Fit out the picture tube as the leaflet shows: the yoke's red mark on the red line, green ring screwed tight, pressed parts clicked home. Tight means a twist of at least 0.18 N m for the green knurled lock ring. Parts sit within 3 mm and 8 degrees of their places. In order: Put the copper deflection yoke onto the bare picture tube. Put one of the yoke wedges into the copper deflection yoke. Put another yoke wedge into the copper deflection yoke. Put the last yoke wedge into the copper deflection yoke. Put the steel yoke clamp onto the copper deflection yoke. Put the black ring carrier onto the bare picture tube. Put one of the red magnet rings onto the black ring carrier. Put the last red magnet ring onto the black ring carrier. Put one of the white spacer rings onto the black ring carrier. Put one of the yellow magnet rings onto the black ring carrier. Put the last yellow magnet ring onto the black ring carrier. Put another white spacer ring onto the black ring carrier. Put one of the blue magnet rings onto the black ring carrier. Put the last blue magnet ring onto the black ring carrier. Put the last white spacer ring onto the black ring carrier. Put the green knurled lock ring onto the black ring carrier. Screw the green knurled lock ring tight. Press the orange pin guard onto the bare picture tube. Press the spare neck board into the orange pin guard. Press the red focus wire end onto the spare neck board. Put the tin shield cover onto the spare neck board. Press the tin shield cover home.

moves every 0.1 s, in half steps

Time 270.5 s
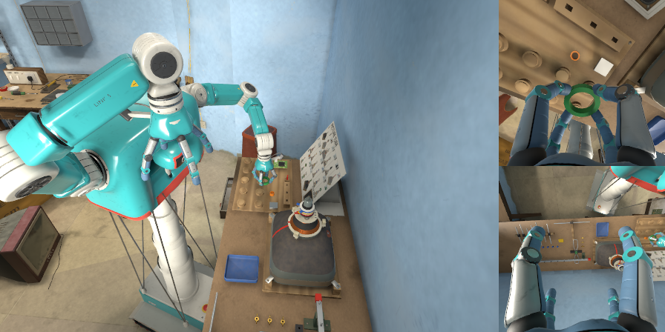C539 R469594372500600500581500559126t500427623i572500623m500572623r428500623e410573346 L522731510502600497595497470044t500529622i529500622m500472622r471500622e501658579

L533418421495438497500
L533418421496438499500
L533418421494438500500e547502434
L533418421494436500500
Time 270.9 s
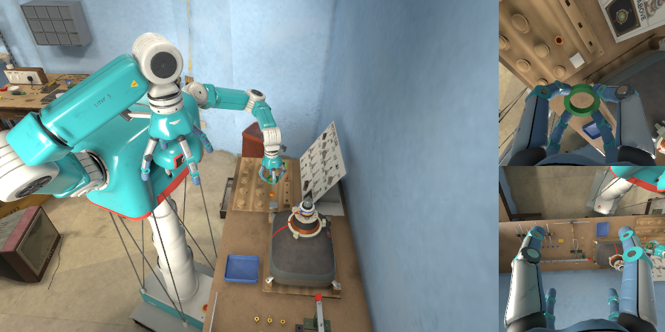C539 R469594372500600500581500559126t500427623i572500623m500572623r428500623e410574346 L530713492505600495599496516044t500529622i529500622m500472622r471500622e511660566

L533418421494436500500
L533418421492438500500
L534418423492438500500e539478421
L534418423492438502500e541456421
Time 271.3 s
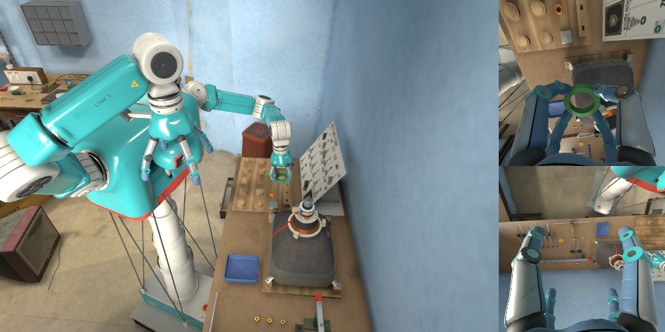C539 R469594372500600500581500559126t500427623i572500623m500572623r428500623e410574346 L538695475508599492580498561044t500529622i529500622m500472622r471500622e520658549

L534420423492438502500e537438428
L533420421490438501500e531438420
L534426419490438501500
L536440416490438503500
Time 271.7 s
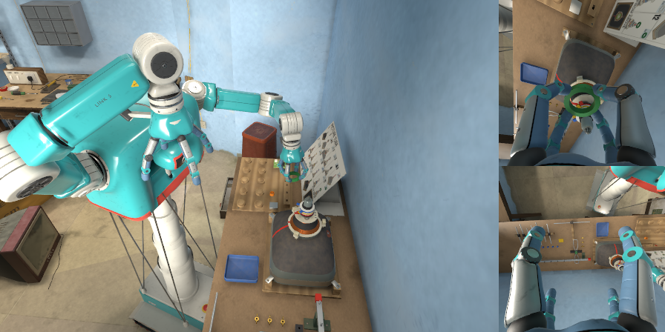C539 R469594372500600500581500559126t500427623i572500623m500572623r428500623e410574346 L545679457510599490544504590044t500529622i529500622m500472622r471500622e527646531

L534464419492448502500
L532486423494460500500
L527498437496476499500
L520502451496490499500
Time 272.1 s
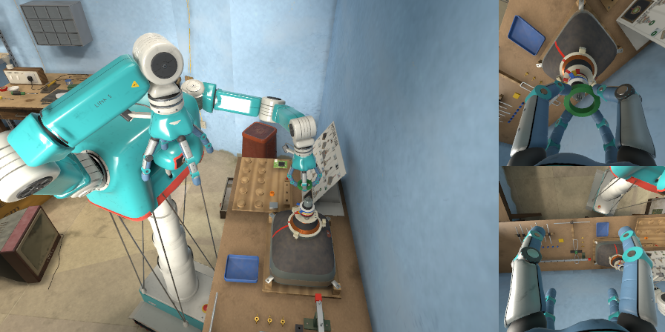C539 R469594371500600500581500559126t500427623i572500623m500572623r428500623e410574346 L553674440512599489514509599044t500529622i529500622m500472622r471500622e526642513

L514510465
L510516477
L505522488500500500500
L499526496
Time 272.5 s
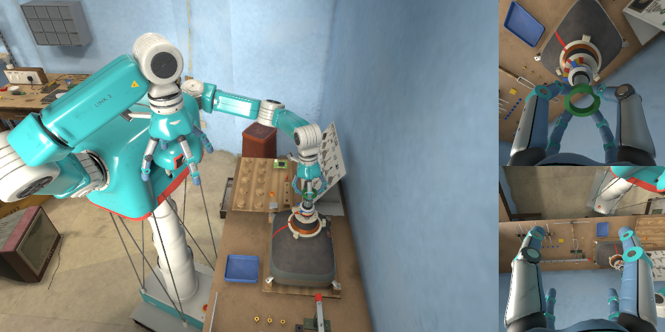C539 R469594371500600500581500559126t500427623i572500623m500572623r428500623e410574346 L555678434512599489512510599044t500529622i529500622m500472622r471500622e525642507

L496530501
L497528503
L499528502
L498526501
